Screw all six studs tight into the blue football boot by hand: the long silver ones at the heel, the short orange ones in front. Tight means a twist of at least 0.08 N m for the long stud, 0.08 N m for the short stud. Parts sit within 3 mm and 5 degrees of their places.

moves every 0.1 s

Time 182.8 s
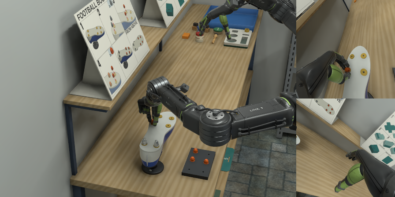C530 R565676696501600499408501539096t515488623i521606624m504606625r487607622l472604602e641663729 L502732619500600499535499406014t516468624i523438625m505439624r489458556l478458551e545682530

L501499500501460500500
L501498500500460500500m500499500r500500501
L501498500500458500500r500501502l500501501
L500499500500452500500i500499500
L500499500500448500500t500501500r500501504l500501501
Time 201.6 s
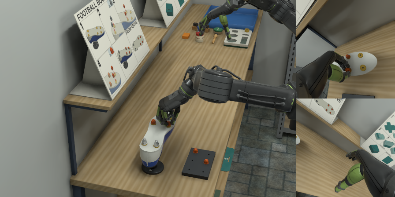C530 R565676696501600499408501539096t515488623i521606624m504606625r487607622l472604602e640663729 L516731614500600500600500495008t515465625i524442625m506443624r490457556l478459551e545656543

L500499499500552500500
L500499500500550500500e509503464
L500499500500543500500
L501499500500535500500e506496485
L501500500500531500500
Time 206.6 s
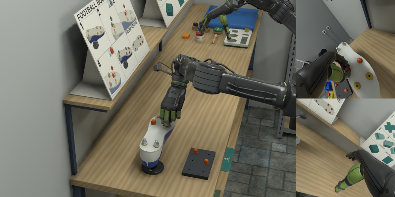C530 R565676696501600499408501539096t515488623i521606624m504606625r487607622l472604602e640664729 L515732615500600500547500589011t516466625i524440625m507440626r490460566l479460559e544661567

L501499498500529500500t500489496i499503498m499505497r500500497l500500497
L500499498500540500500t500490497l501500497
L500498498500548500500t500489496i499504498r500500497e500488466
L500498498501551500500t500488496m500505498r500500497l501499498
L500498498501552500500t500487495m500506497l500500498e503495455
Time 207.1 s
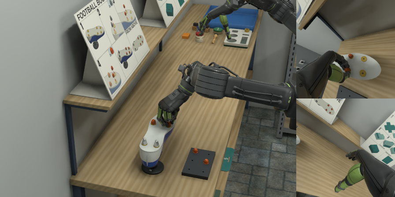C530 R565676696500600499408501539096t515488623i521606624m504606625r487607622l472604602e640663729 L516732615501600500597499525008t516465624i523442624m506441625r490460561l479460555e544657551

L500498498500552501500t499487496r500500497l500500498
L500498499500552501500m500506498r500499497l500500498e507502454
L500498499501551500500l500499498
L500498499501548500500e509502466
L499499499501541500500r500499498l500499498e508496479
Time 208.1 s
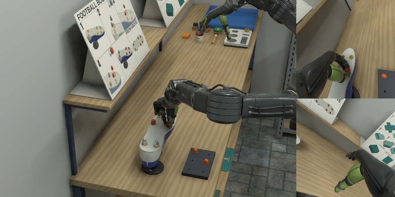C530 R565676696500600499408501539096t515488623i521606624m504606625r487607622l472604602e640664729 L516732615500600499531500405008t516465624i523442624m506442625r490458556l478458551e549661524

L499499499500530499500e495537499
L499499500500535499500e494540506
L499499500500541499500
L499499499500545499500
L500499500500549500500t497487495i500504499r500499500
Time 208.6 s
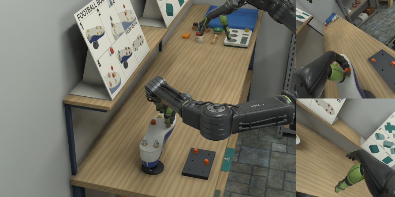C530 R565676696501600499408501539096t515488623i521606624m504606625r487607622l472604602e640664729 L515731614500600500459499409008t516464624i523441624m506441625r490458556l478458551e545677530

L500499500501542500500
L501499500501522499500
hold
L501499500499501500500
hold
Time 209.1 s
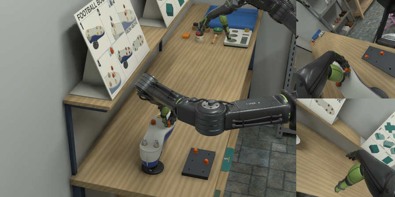C530 R565676696501600499408501539096t515488623i521606624m504606625r487607622l472604602e640664729 L515731614500600501434500425008t516465624i524442624m506441625r490457556l478458551e543680540

Lt496492497i499501500m500504498
L501499500500499500500t498496499m500502499
L501499500500497500500t500499500i500501500m500501500
L501499500500485500500t500501500i501498500m500498500
L500500500499465500500t500502500i501497500m500497500
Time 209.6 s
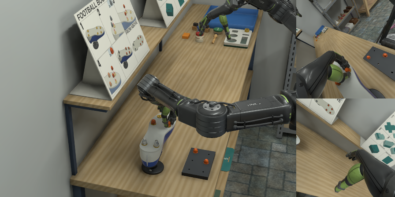C530 R565676696501600499408501539096t515488623i521606624m504606625r487607622l472604602e640664729 L515732615500600500448500415011t516467624i524441625m506440625r490457556l478458551e543680537

L501499500500454500500e510492462
L502498499501455500500e509484467
L501498499500459501500
L501499500500462501500t500501500m500499500r500501502l500501501e506482486
L502499500501465500500
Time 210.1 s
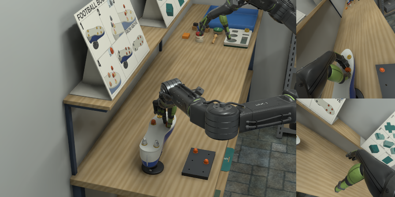C530 R565676696501600499408501539096t515488623i521606624m504606625r487607622l472604602e640663729 L515732614500600499524499403015t515468624i524439625m506437625r490458557l478458551e548672522

L502498500501467500500t500502500r500500503l501503503e503484496
L501499500500466500500i499499500r500500504l501502503e500484504
L501499500500465500500i499498501r500501504l501501505
L501498501501464500500r500500504
L500498500501461500500r500500502l501501503e494495518
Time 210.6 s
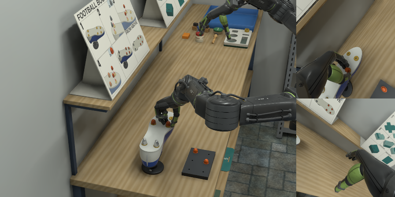C530 R565676696501600499408501539096t515488623i521606624m504606625r487607622l472604602e640664729 L516732615501600500578500438018t515470624i523437626m506437625r490458562l479460557e548666524

L500499500500455500500r500500502l501501502
L500499500500449501500l500500502
L501499501500446500500r500500502e489498547
L501499500500446500500r500501501
L501499500499446500500r500501501l500500501
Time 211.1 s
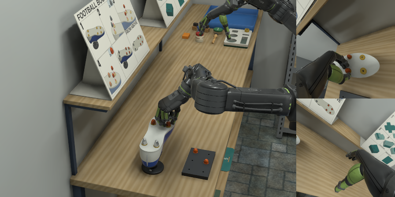C530 R565676696501600499408501539096t515488623i521606624m504606625r487607622l472604602e640664729 L515732615500600501596500529018t515470624i523437626m506437625r490459565l479461559e543665543

L501500499499445499500e497506550
L502500499499445499500r500501501e502495549
L502500499499454499500e505488541
L502498499500475500500
hold
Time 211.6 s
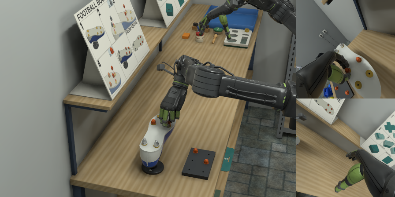C530 R565676696501600499408501539096t515488623i521606624m504606625r487607622l472604602e640663729 L515732615499600500552500586018t515470624i523437626m506437625r490460566l478461560e543663564

L501500498
hold
Lt500495500i500506500m500504500
hold
L501499499500502500500t500495500m500504500
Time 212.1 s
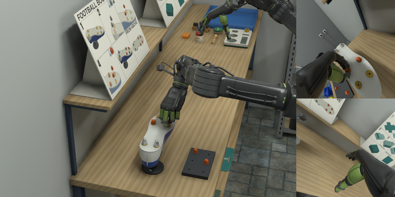C530 R565676696501600499408501539096t515488623i521606624m504606625r487607622l472604602e640664729 L515732615500600500552500585012t515467625i523441626m506440625r490460566l478461560e543663564

L501499499500503500500t500498499i500501499m500500499
L500499498500508500500t500493498i500503499m500502499r500500498l500500498
L500499498500520500500t501489496i499505498m500504498r500500497l501500497
L501499498500532500500t501488496i499505498e500490479
L501499498500542500500t501487496i499505498m500504498r500500497l501499497
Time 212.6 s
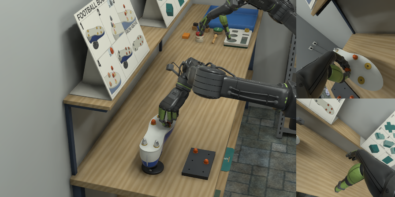C530 R565676696501600499408501539096t515488623i521606624m504606625r487607622l472604602e640664729 L516732615500600500580500560008t516465624i523442625m506441624r490460563l479461557e543661559

L500498498500547500500t500488496r500500497
L500498498500549500500t500488496i499506498m500505498l500500498e503495458
L500498499500550500500r500500497l500500498
L500498499500550500500
L500498498501550500500r500499497l500499498e509503457
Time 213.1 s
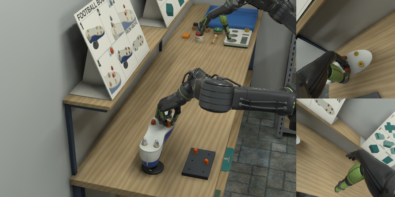C530 R565676696500600499408501539096t515488623i521606624m504606625r487607622l472604602e640664729 L516732615501600499596499472008t516465624i523443625m507441624r491460559l479460554e545660536

L500499498501549500500
L500499499501546500500e509496474
L500499499501539500500t499488496r499499499l500499498
L500499499500533500500
L499498499501531500500
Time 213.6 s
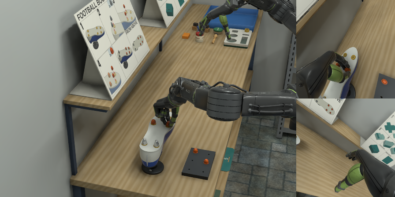C530 R565676696501600499408501539096t515488623i521606624m504606625r487607622l472604602e640664729 L516732615501600499550499414008t516465624i523443625m507441624r490459557l478459551e549659524

L499498500501531500500r500499499e498520495
L499498500501531500500e496532497
L499498500501531500500e495538501
L499499500500536500500e493540509
L499499499500543500500
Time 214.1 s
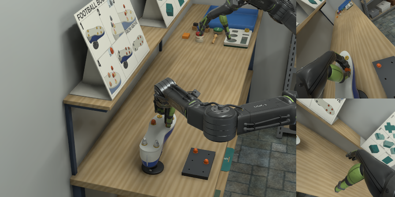C530 R565676696501600499408501539096t515488623i521606624m504606625r487607622l472604602e640664729 L516732614500600500489500401008t516465624i524443625m507441624r490458556l478459551e547675524

L500499499500547499500
L500499500500549499500
L500499500500537499500
L501499500500517499500
L501499500500504500500
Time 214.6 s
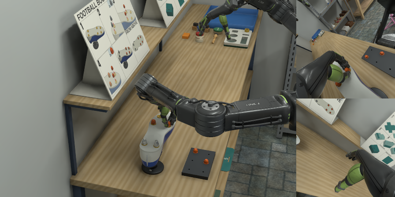C530 R565676696501600499408501539096t515488623i521606624m504606625r487607622l472604602e640664729 L515732614500600500434500425008t516465624i524442625m507441624r490458556l478459551e543681540

hold
Lt498488496i499505498r500499499
L501499500500499500500t499494498i500502499m500503499
L501499500500496500500t500501500i500499500m500499500r500501500
L500499500500482500500t500502500i500497500m500497500r500501500
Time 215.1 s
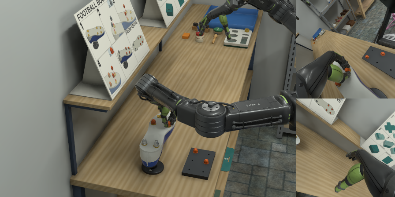C530 R565676696501600499408501539096t515488623i521606624m504606625r487607622l472604602e640664729 L515732615500600500439500421010t516466624i524442625m507440624r490458556l478459551e543681539

L500499500500463500500t500503500i500497500m500497500
L501499499500454501500e510490462
L502498499500456501500m500500501
Re499501500 L501498499501459500500m500501500e508482478
L501499500501462500500
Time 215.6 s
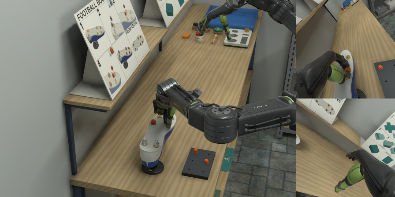C530 R565676696501600499408501539096t515488623i521606624m504606625r487607622l472604602e640664729 L515732614500600500513500401015t516468624i524439625m507438625r490458556l478459551e547675523

L502499500501464500500i500499500m500500499r500501502l500501501
L502499500500465500500m500499500e502486497
L501499500500465500500t500501500i500498500e499486505
L501499501500465500500t499501500m500499501r500499504l501501504
L501498501501464500500m500499501r500501504
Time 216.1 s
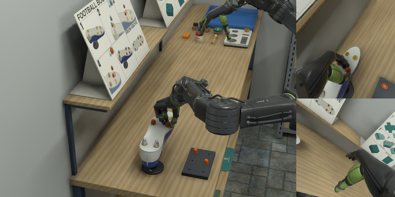C530 R565676696501600499408501539096t515488623i521606624m504606625r487607622l472604602e640664729 L516732615501600500571499430017t516469624i524437625m507437625r490459559l478460553e548668522

L500498500501458500500
L500499500500452500500r500500502l500501505e489498533
L501499500500449500500r500500502
L501499501500447501500e490496548
Re501500500 L501500500499446500500r500500502
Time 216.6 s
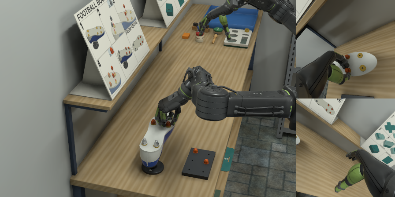C530 R565677696501600499408501539096t515488623i521606624m504606625r487607622l472604602e640664729 L515732615500600501599500515017t515469624i524437625m507437625r490460563l478461559e543668539

L501498500499446500500r500500502
L501499499499447499500e498502549
L502501498499449499500r500500502e503488547
L501499499500465500500e504486533
L501498499500486500500
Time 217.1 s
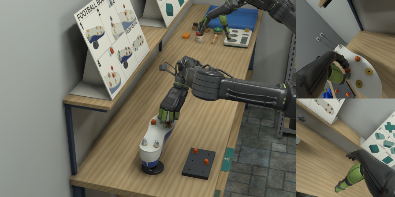C530 R565676696501600499408501539096t515488623i521606624m504606625r487607622l472604602e641663729 L515732615500600500557500582017t515469624i524437625m507437625r490460566l478461559e542664562

L501499498
hold
L501499499500500500500t500498501i500502501m500504500
Lt500496501i500503501m500505500
L501499500500501500500t500496500i500504500
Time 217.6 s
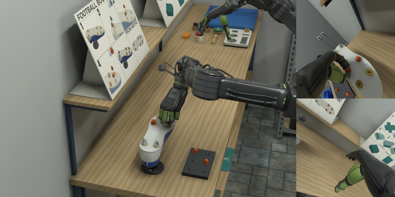C530 R565676696501600499408501539096t515488623i521606624m504606625r487607622l472604602e641663729 L515732615500600500557500582013t515468625i524439626m507440626r490460566l478461559e543664563

L501499499500503500500t500496499i500502499
L500499499500504500500t501492497i499503498m499504498r500500498l500499499
L500500499500514500500t501488496i499505498m499507497r500500497l501500497
L500499498500526500500l501499497e500492482
L500499498501537500500t500492498i500503500m500505498r500500497
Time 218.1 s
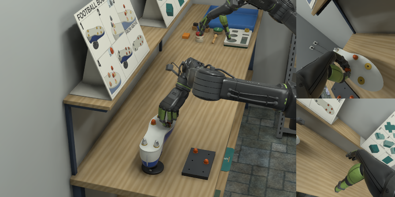C530 R565676696501600499408501539096t515488623i521606624m504606625r487607622l472604602e641663729 L516732615500600500579500562008t516465624i523442624m506442625r491460563l479461557e542663559

L500498499501544500500t499491497r500500497l501499497
L500498499500547500500e502495460
L500499499500548500500t499489497i499503499m500505498r499500497
L500499499500549500500t499487496r499500497l500500498e507499457
L500499499500549500500m500506497l500500498
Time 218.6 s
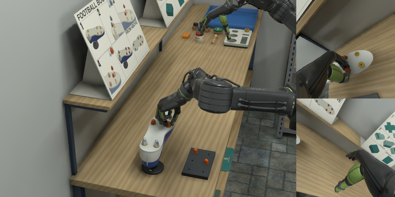C530 R565676696501600499408501539096t515488623i521606624m504606625r487607622l472604602e641663729 L516732615500600499597499476008t516466624i523443625m506442625r490460559l479460553e545660537

L501499499501548500500i499503499r500499497l500500498e510502462
L500499499501547500500l500499498
L500499499500541500500e507496482
L500499499500534499500
L500499499501530499500r500498499l500499499
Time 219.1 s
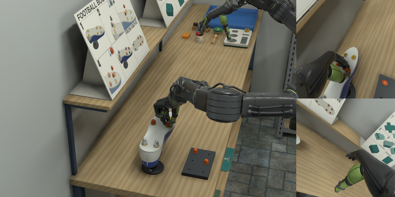C530 R565676696501600499408501539096t515488623i521606624m504606625r487607622l472604602e640663729 L516732615500600499552499415008t516465624i523442625m506442625r490459557l479459551e549660524

L500499500501529500500
L500499500500530500500e497526497
L500499500500531499500e495536501
L499499499500534499500e494538507
L500499499500540499500
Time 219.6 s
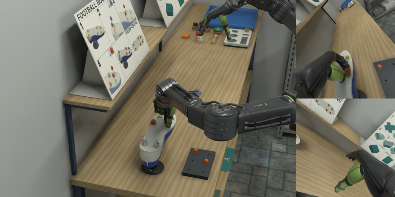C530 R565676696501600499408501539096t515488623i521606624m504606625r487607622l472604602e640663729 L516732614499600500494500400008t516465624i523442625m506441625r490457556l478458550e547674524

L500499500500545499500
L500500500500548499500t497488496i499505498
L500499500500543499500
L501499500500524499500
L501499500500508499500
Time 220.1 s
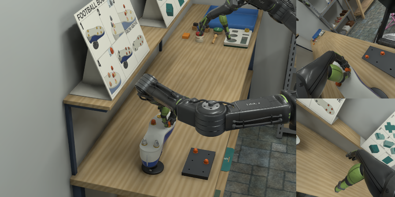C530 R565676696501600499408501539096t515488623i521606624m504606625r487607622l472604602e640663729 L515732614500600501434501425008t516465624i523442625m506441625r490457556l478458550e543680539

hold
L501499500
L501499500499499500500t498493498i500503499m500504499
L501499500499497500500t500498500i500501500m500501500
L501500500500489500500t500501500i500498500m500498500
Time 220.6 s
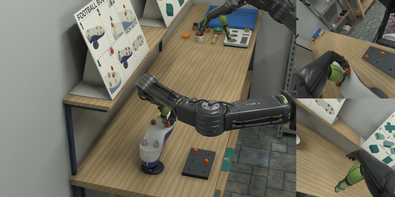C530 R565676696501600499408501539096t515488623i521606624m504606625r487607622l472604602e640663729 L515732615500600500437500422010t516466625i524442625m507441625r490457556l478458550e543680540

L501500500500470500500t500503500i500496500m500496500e505495474
L501499499500455500500
L501498499500453500500m500498500e510484465
L501498500501456500500e509469477
L502498501501461501500e507461488
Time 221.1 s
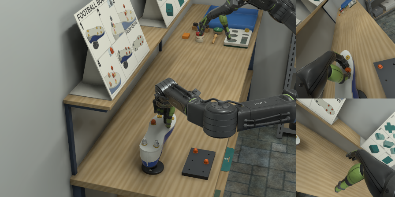C530 R565676696501600499408501539096t515488623i521606624m504606625r487607622l472604602e641663729 L515732614500600499510499400016t516468624i524438625m506437625r490457556l478458550e547672524

L502499500500466500500t500501500r500502504l500501503
L501498500501469500500i500499500r500501504e503476502
L501500500501469500500r500501503
L502498500500469500500m500499500r500500502l500500502e500483510
L502498500500469500500i500499501r500500502l501502503
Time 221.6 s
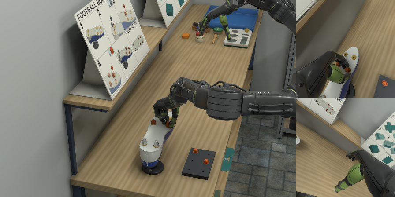C530 R565676696501600499408501539096t515488623i521606624m504606625r487607622l472604602e640663729 L516732614500600500563499423017t516469624i524437625m506437625r490459560l478459554e549659525

L500498501500468500500t499501500l501502504
L500499501501462500500r500500502e494496520
L501499500501456501500r500500502l501501502
L500498500500451501500l500500502e491496539
L500499501500448500500r500500502
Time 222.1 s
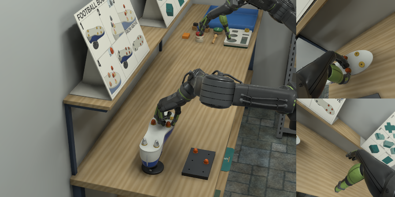C530 R565676696501600499408501539096t515488623i521606624m504606625r487607622l472604602e640663729 L515732615500600501600500491019t515470624i524436626m507436625r490459563l479462558e545656537

L501499500500446499500e494500551
L501500500500446499500r500500502l500500501
L501500499499446500500r500501501e498508548
L502500499499445499500r500501501
L502500499500458499500r500501501
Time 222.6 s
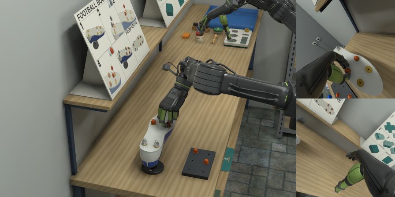C530 R565676696501600499408501539096t515488623i521606624m504606625r487607622l472604602e641663729 L515732615500600500561500579019t515470624i524436626m507436625r490459565l479461559e543659562

L502500499500480499500
L502499498
hold
L501499498500500500500
hold
Lt500495500i500506500m500504500
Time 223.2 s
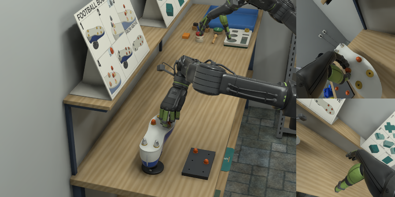C530 R565676696500600499408501539096t515488623i521606624m504606625r487607622l472604602e641663729 L516732615500600500553500585019t515470624i524436626m507436625r490460566l479461559e543661565

L500500500500501500500
L500500499500502500500t500495500m500504500
L501499498500503500500t500497499i500502499m500501500
L501499499500511500500t501493498i499504499m500503499r500500499l500499499e501493495
L501499499500523500500t501487496i499506498m499505498r500500497l501500497
